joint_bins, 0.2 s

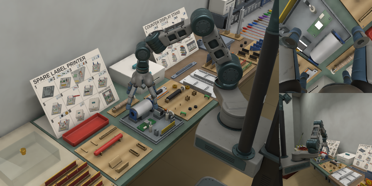R joints 43 -79 26 103 -1 51 40, 497 120 109, 0 1 -100, 100 -5 0, 160, tips 0 -91 158, 96 0 157, 0 90 158, -96 0 157. Torso joints 577. Base. Camera -374 1217 1130, 51 -64 -58, -77 -64 2

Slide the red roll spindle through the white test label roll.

128 128 128 128 128 128 128 255 128 128 128 128 128 128 128 128 128 128 128 128 128 128 128 128
